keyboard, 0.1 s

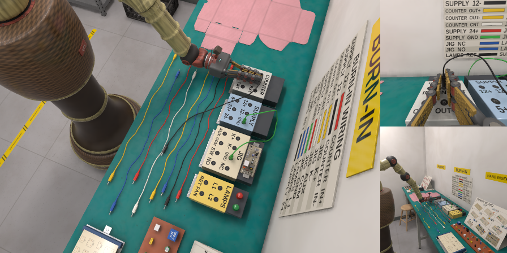R 217 812 545, 92 3 -39, -39 -2 -92, 10. Base. Camera 895, -4 92 39, 100 5 0

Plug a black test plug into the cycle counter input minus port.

> f2 x10
